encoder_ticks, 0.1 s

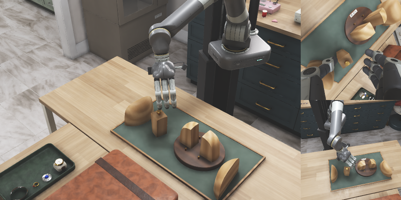R joints 40 28 -32 93 21 69 -90, 410 -512 198, 37 -3 -93, 89 -28 36, 79, tips 0 -52 176, 30 50 178, 0 50 178, -30 50 178. Torso joints 764. Base. Camera 1592 -913 1198, -75 21 -62, 29 96 -3
2498,2363,1684,3112,2287,2833,1025,79,0,-52,176,30,50,178,0,50,178,-30,50,178,764,0,0,2048

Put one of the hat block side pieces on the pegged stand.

2530,2346,1699,3130,2282,2800,920,80,0,-52,176,30,51,178,0,50,178,-30,51,178,764,0,0,2048
